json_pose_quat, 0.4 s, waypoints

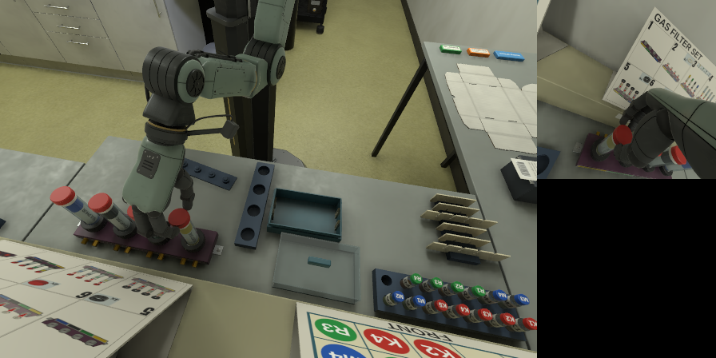R 294 -605 175, 1 0 -100, 29 -96 0, 37, tips 19 26 148, 32 82 150, 8 81 149, -13 51 67. Base. Camera 572 -648 622, -38 43 -82, 73 68 2
{"arm": {"position": [0.294, -0.605, 0.175], "rotation": [0.001, 0.990, 0.144, 0.003], "gripper": 0.037, "thumb": [0.019, 0.026, 0.148], "index": [0.032, 0.082, 0.150], "middle": [0.008, 0.081, 0.149], "ring": [-0.013, 0.051, 0.067]}, "base": [0.000, 0.000, 0.000]}

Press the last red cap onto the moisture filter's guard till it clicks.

{"arm": {"gripper": 0.051, "thumb": [0.019, 0.021, 0.149], "index": [0.031, 0.090, 0.150], "middle": [0.008, 0.090, 0.150], "ring": [-0.013, 0.049, 0.077]}}
